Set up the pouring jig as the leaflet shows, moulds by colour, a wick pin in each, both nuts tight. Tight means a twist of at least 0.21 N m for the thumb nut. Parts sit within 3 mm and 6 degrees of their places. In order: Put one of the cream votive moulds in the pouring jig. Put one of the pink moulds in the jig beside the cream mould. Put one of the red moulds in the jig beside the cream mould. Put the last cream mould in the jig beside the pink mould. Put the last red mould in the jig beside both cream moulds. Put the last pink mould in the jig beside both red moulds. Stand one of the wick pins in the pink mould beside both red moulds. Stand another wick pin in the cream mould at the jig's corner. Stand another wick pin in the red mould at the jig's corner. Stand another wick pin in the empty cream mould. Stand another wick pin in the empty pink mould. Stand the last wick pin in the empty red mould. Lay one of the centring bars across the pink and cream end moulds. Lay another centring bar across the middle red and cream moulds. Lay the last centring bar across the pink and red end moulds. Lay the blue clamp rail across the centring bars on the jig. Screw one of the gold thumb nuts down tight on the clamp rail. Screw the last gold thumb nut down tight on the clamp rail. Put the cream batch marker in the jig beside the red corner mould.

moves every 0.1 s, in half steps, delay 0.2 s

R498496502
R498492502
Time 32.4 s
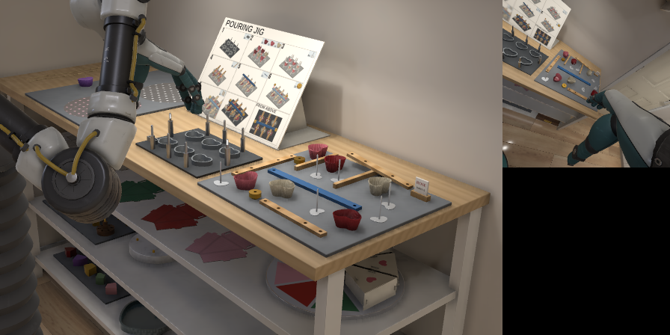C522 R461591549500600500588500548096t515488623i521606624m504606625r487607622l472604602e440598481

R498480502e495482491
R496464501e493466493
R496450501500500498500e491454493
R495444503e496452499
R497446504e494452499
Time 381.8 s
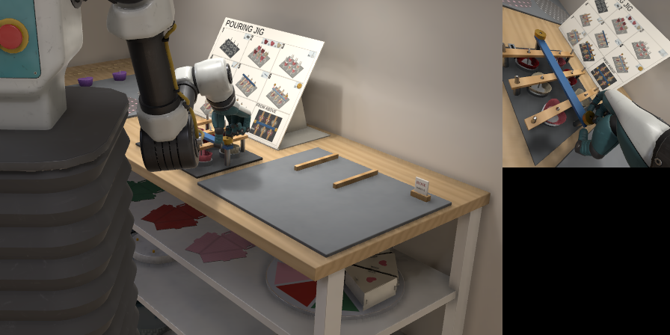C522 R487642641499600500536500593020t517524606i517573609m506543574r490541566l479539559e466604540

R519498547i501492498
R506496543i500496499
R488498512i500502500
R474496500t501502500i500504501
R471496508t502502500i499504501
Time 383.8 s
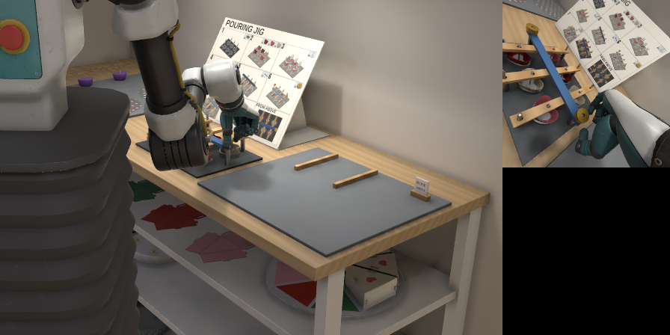C522 R493643643499600500536500593016t517524606i517568607m506543574r490541566l479539559e469602542

R469496508t503501500
R471496518
R476496523t505502500
R477496491t504503499
R478498454
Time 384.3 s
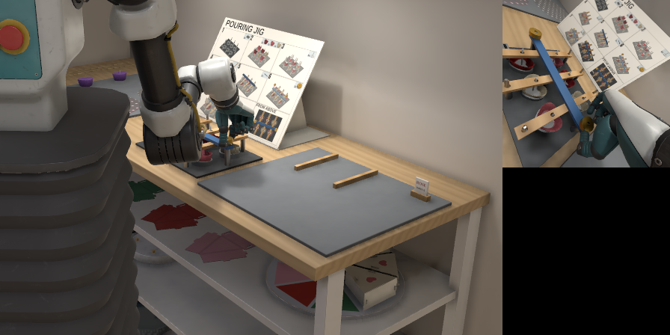C522 R489643645499600500536501593019t515522607i517570608m506543574r490541566l479539559e465602545

R492500456t500502499
R510496483t499500500
R525498494t498499500i500497499
R528498488i500496499
R522498477i500495499
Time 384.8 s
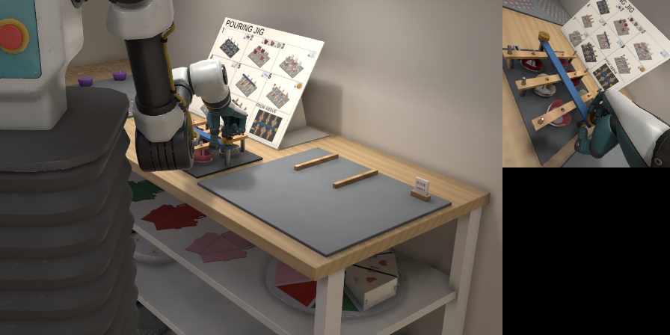C522 R485643642499600500536500593018t518525606i517573609m506543574r490541566l479539559e463604540

R515498478i501494498
R516498512i501493498
R519498547
R506496541
R488496512i500501500
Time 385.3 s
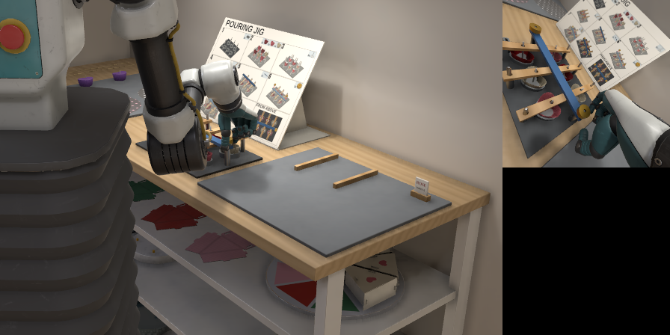C522 R492643640499600500536500593017t517524606i517569607m506543574r490541566l479539559e468604539

R474496500t501502500i499502501
R469496506t503502500
R473496518t504502500i500502501
R478496523t505502499i500501500
R477496493t504503499
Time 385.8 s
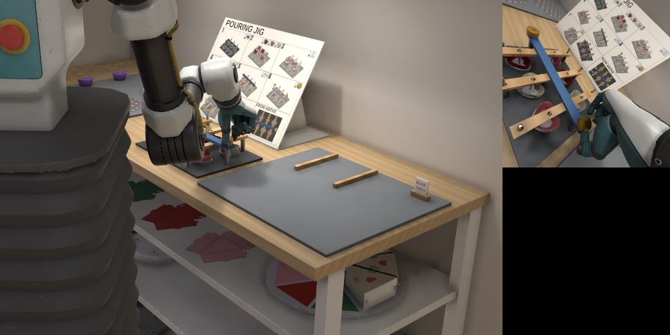C522 R490643645500600500536501593018t514523607i517569608m506543574r490541566l479539559e466602544

R476498454t501504498
R492500456t500502499
R510496483t498500500
R525498494t498499500
R528498488i499497499
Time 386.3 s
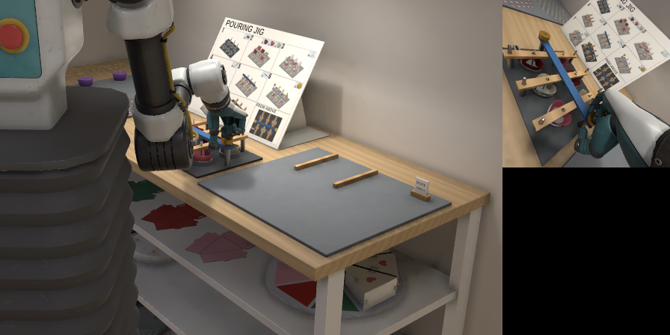C522 R485643641499600500536500593017t519526606i517572608m506543574r490541566l479539559e462604540

R524498477i499496499
R515498478i500494498
R516498512
R519498547i501493498
R506496543i500497499
